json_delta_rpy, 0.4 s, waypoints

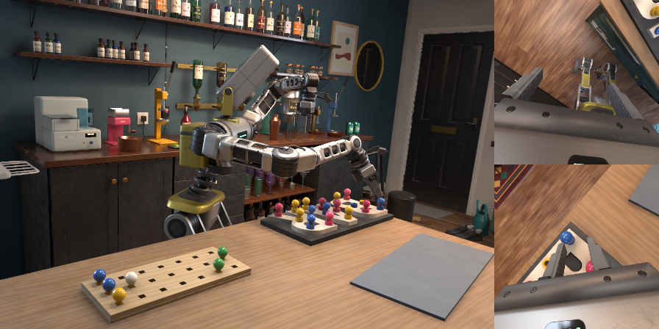R 636 9 104, 53 21 -82, 37 -93 0, 37. L 314 254 284, 0 0 -100, 0 -100 0, 110. Base. Camera 619 -1512 473, -30 93 -20, 95 31 6

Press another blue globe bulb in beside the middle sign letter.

{"right": {"position": {"x": -81.1, "y": -123.5, "z": 4.4}, "rotation": {"roll": -0.1, "pitch": 2.4, "yaw": -18.3}}, "left": {"position": {"x": 0.0, "y": 0.2, "z": -0.1}}}
